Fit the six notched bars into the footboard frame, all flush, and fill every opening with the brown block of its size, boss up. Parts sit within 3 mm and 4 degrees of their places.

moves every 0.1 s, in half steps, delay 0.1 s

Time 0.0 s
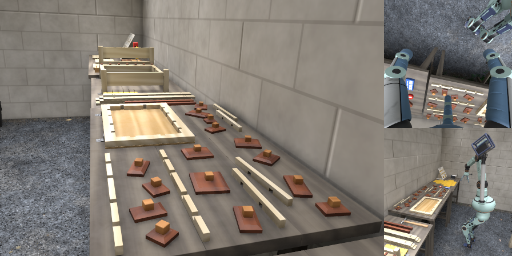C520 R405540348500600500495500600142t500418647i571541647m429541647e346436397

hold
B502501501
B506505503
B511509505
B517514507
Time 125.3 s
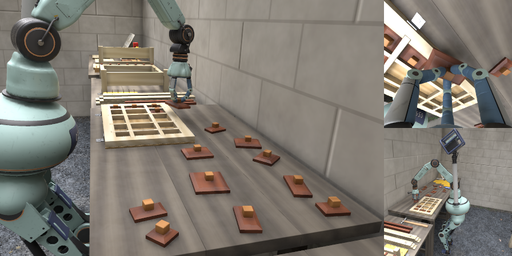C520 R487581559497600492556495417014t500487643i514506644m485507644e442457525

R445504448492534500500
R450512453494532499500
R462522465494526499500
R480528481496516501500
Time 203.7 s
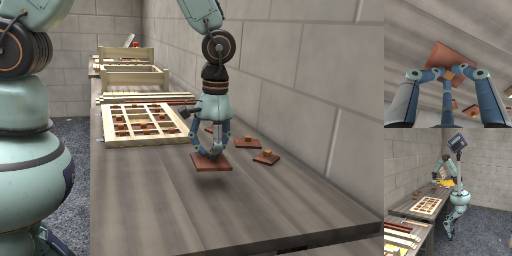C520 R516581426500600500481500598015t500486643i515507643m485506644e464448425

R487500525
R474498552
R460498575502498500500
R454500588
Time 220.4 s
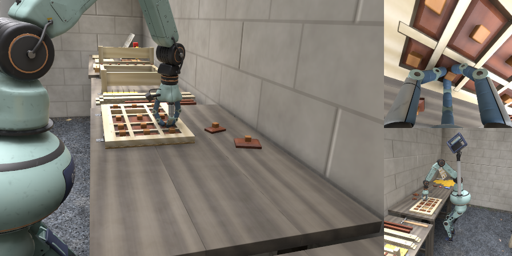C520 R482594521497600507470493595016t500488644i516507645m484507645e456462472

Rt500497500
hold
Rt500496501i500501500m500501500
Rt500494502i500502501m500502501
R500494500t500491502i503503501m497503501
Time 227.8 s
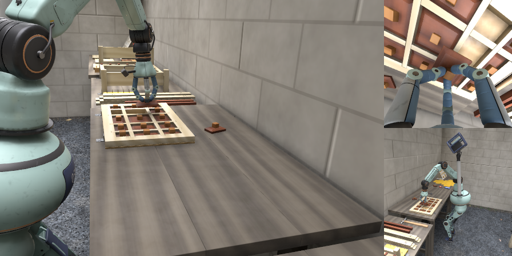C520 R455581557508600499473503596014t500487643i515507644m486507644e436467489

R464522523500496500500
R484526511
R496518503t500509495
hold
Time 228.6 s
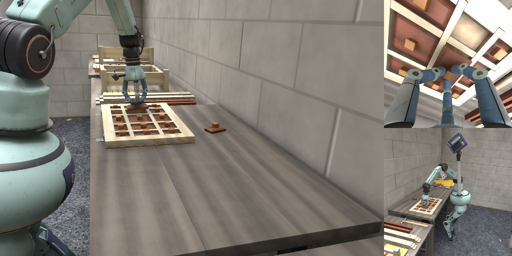C520 R446586562508600499470504595014t500487643i515507644m485507644e432471494

hold
hold
R500510500m530492480
R498518500498500500500t500508496
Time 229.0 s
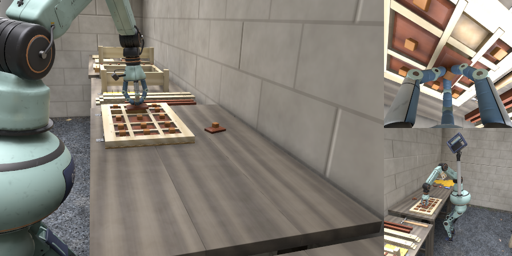C520 R446586562508600499470504595014t500487644i515507644m485507644e432471494

R493514504
R489508506
R494508503503500504500
R500512500506500509500i469493480m530493481
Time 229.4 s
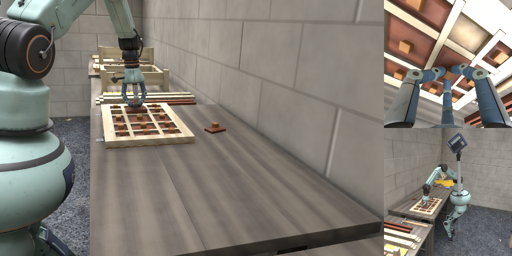C520 R445589563508600498470504595014t500486644i515507644m485507644e432474496

R504518499509500513500i470493480
R504522497509500513500t500508496i470493481
R504520499i471494481m530493480
R502514500503500504500i470493481
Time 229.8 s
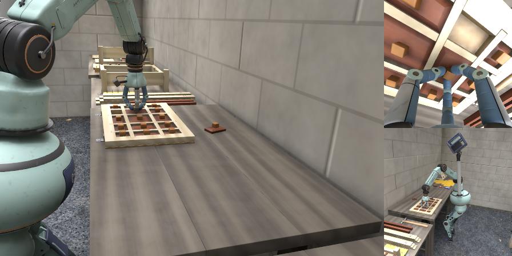C520 R445593562500600503470497595015t500487644i515507644m485507644e435474495

R502508500i470494481m531493479
Rt500507496
Ri471494482m530493480
Rt500507497
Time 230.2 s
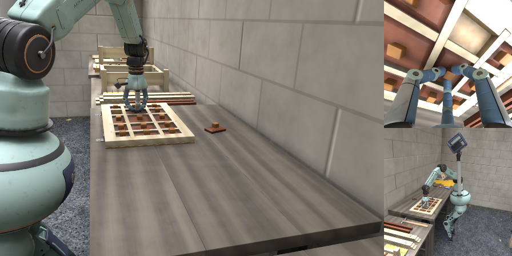C520 R446594563499600504470496595015t500487643i515507644m485507644e436475495

hold
Ri470494481m531493480
hold
Rt500506497
Rt500505498i478492487m522491486
Rt500502499i491498496m509498496
Rt500499500i501501500m499501500
Rt500498500i502502500m498502500
Ri501501500m499501500
hold
R498500500t500497500i502502500m498502500
R500488500
R502472500i501501500
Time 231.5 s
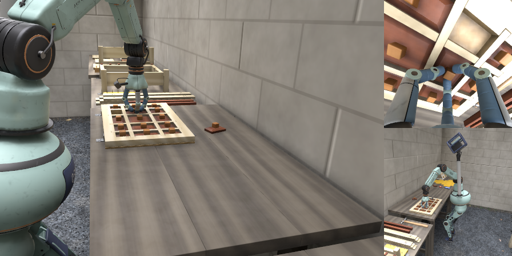C520 R446594562499600504470496595021t500484644i518508644m482508645e436475495

R507460496t500496501i501501501m499501501
R519456492500498500500t500495502i502502502m498502502
R551470478498494498500t500495502
R583486467498490498500t500496501i502502501m498502501
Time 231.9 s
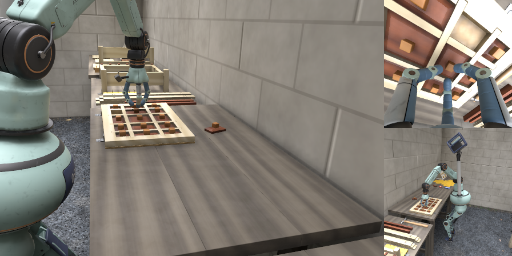C520 R447587562499600504470496595028t500479645i520510645m480510646e436470492

R598498460498488500500
R602500460498486500500
R600500458498486498500
R600500458500488498500
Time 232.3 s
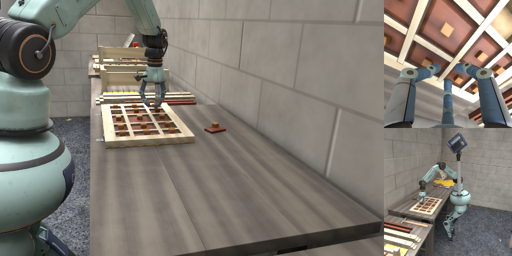C520 R465585555499600503463497593033t500475646i522512646m479512646e445470487

R602500460500488498500i500501500
R604500457498488498500
R602500458498488498500
R602500458498486498500
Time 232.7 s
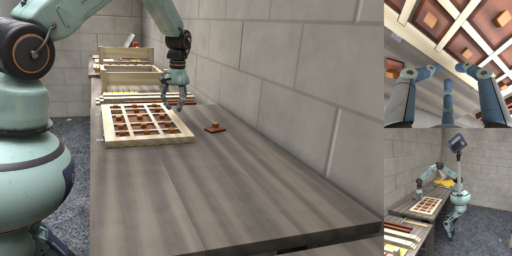C520 R490585545499600502453498588034t500475646i522513646m478512647e456472482

R602500460498486498500
R600500460498488498500
R590500462500490498500
R579500466500490498500
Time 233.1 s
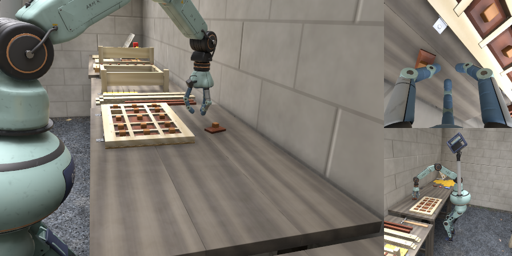C520 R510585538499600501445499584034t500475646i522513646m478512647e466478478

R559502476
R540504484498496498500
R521502492
R506502497
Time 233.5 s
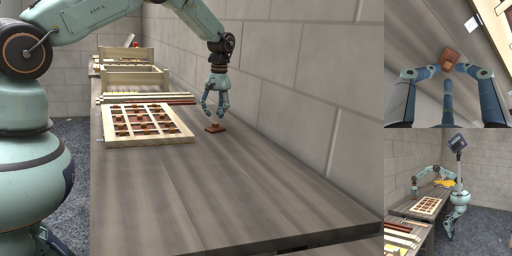C520 R525585532500600500440499580034t500475646i522513646m478512647e472483476

hold
hold
hold
R496520503
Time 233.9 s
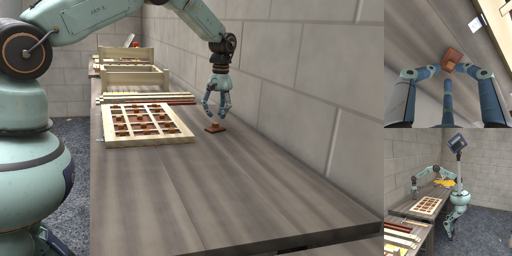C520 R527585531500600500439500580034t500475646i522513646m478512647e472484476

R494540503502498500500
R496542503
R498532500t500503500i498498500m502499500
R500524498t500504499i494496498m507496498
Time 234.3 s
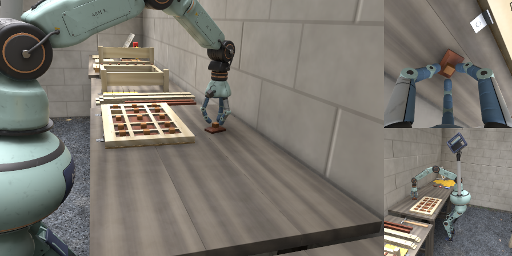C520 R526592531500600500439500579034t500475646i522513646m478512647e473486477

R500514500t500502500i498499500m502499500
R500508500t500506498i492495497m508495497
Rt500498501i501501501m499501501
Rt500498501m498502501
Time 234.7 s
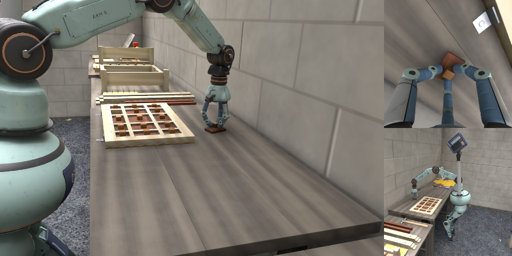C520 R526596531500600500439500579022t500480645i517509645m483509645e473488477

Rt500502501m498502501
Rt500504501
Rt500504500
Rt500500499i499500500m501500500
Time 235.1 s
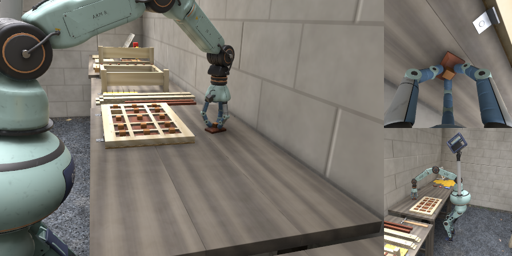C520 R526596531500600501439500579025t500481647i519511646m481511646e473488477

Rt500506497i491495496m509495496
Rt500503500i496498500m504498500
Rt500499501i500499500m501500500
Rt500507496i488493494m512494494
Rt500516490i477487485m523487485
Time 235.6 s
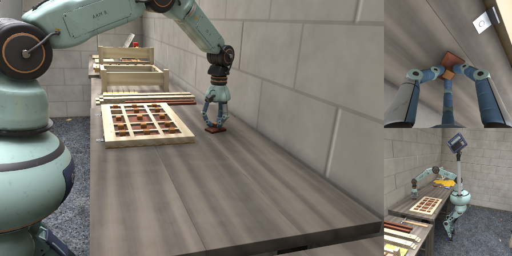C520 R526595531500600501439500579021t500483646i517510646m483509646e473488477

Rt500520488i473485481m526485481
R500498500t500518490m526486482
R500490500t500515492i474488483
R500480500i473489483m526489483
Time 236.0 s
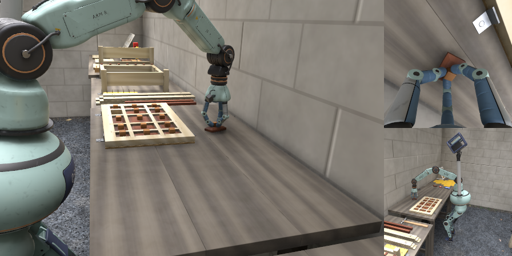C520 R526595531500600501439500579013t500489643i515506644m485506644e473488477

R500462500
R500448500i473489482
R500444500m527490482
R500448500
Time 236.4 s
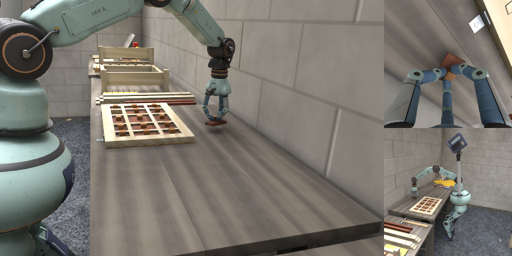C520 R526588531500600501439500579013t500489643i515506644m485506644e472484476

R500468500
Rt500513493i472490482
hold
hold
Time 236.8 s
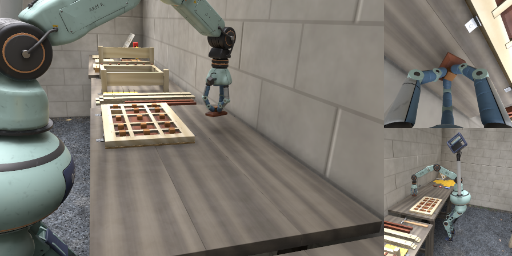C520 R526581531500600501439500579013t500489643i515506644m486506644e471480475

Rm528491482
R494500501
R473500507500492502500
R446500515500480502500t500511493i471491481
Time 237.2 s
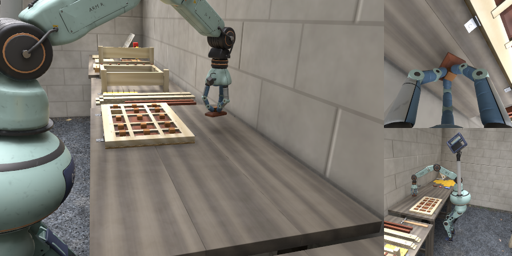C520 R525581532500600501438500579013t500489643i515507644m486506644e471480475

R423498523502472500500
R408498528502468500500
R401500528502466500500
R401500528502466500500t500511494m529491481
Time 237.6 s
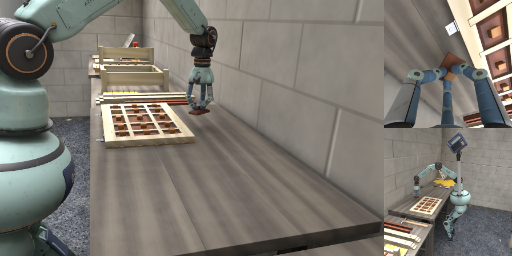C520 R507581536500600502423499564013t500489643i515507644m486506644e464473476

R403500527502466500500
R404500529502466500500i470490480
R402500529502464500500
R401500528502464500500
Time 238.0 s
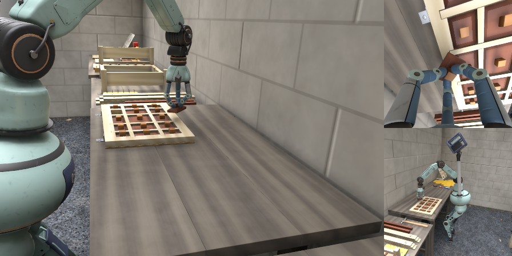C520 R486581542501600503409499542013t500489643i515507644m486506644e454466478

R403498527502466500500
R403500527502466502500t500510495m530491480
R404500529502466500500
R404500529502466500500
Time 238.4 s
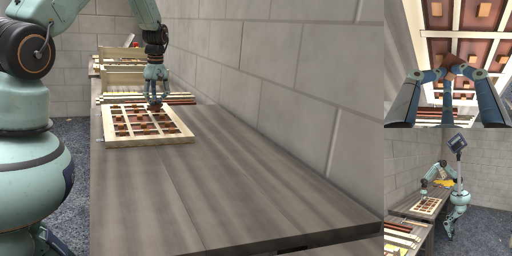C520 R464581548500600505401499516013t500489643i515507644m486506644e444463481

R403500527502466500500t500509495i471492481m529492481
R401500528504466499500m528493482
R405500527504468499500t500508496i471493482
R411502526502468500500
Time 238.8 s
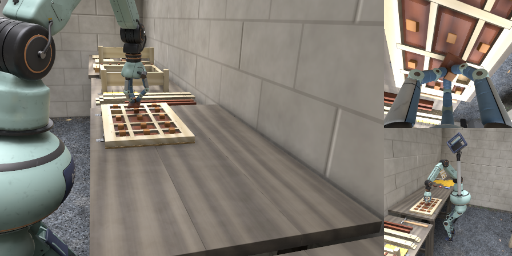C520 R443581553500600507400501491013t500489643i515507644m486507644e435461484

R427510523502472498500
R444520517502478498500m528494483
R465526509500486500500t500507496i472493482
R486526503500494502500
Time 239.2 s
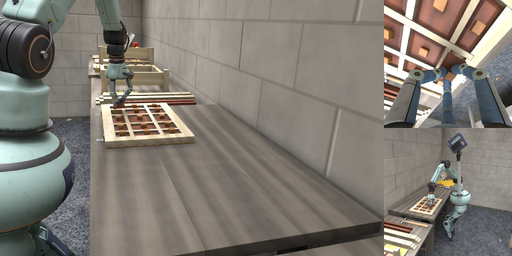C520 R428584557501600508404503472013t500489643i515507644m486507644e427462488

R498516500
Rt500506497i471493482
R500502500500500500500i471493481m529494482
hold
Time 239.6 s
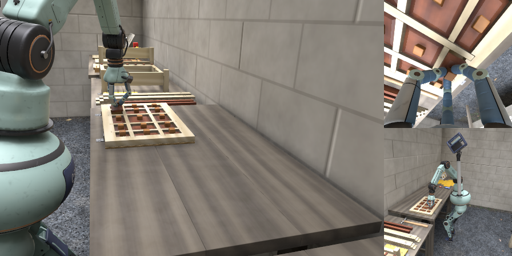C520 R427587558500600508404502471013t500489643i515507644m486507644e427464490

Ri471493482m528494483
hold
hold
R500506498501500496500i471494482
R500514498502500491500t500505498
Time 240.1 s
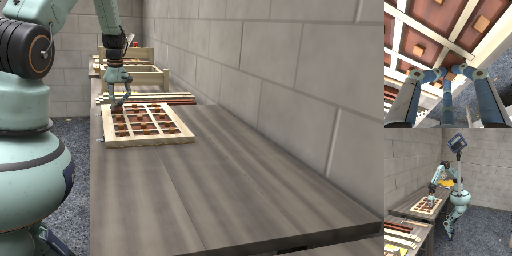C520 R428587558500600508404502471013t500489643i515507644m486507644e427464490

R495512495m529495483
R494506491
R499508494494500503500
R502512502487500509500t500504498m528495483
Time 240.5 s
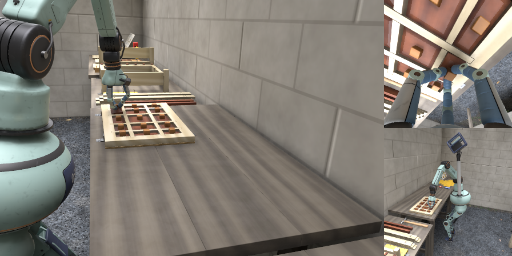C520 R427589556503600509405506471013t500489644i515507644m486507644e426464490

R503518506484500511500i472495483
R503522506484500511500t500503498m528496483
R503518506489500508500
R503514504
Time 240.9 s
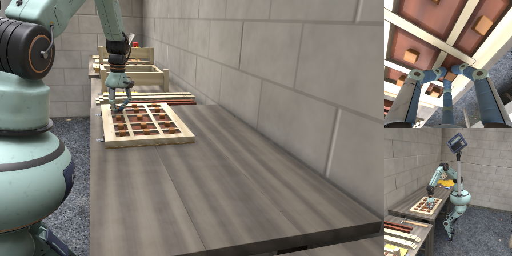C520 R428593557496600497405495470014t500488643i515507644m486507644e428470494

Ri471495482m529495482
R500502500t500504498i469494480m530494480
Rm530494481
Ri470494481m530495482
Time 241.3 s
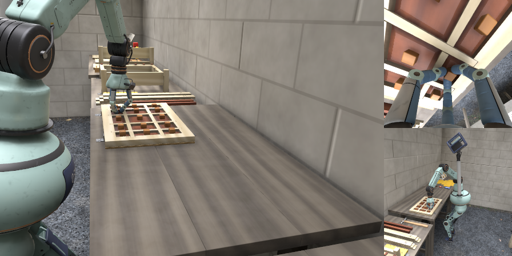C520 R428594557495600497405494471013t500488643i515507644m486507644e428472496

hold
Rm530495481
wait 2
Rt500502499i485495492m515495492
Rt500500501i499500500m501500500
Rt500498500i501501500m498501500
Rt500497500i502502500m498502500
